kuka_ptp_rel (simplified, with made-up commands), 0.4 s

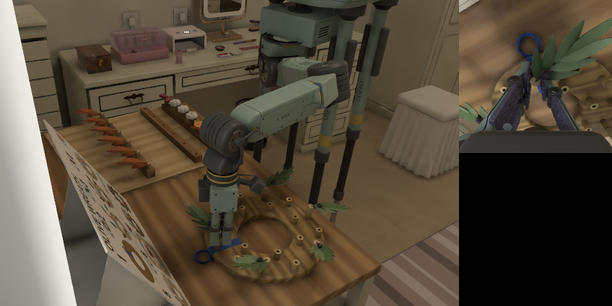R joints -60 107 101 67 71 88 -146, 791 280 56, 0 1 -100, -64 -77 0, 13. Torso joints 589. Base. Camera 1293 722 672, -65 -55 -52, -67 74 5

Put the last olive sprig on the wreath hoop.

PTP_REL {A1 -0.21, A2 -0.02, A3 -0.18, A4 0.01, A5 -0.22, A6 0.03, A7 0.12}
GRIP(28.2)
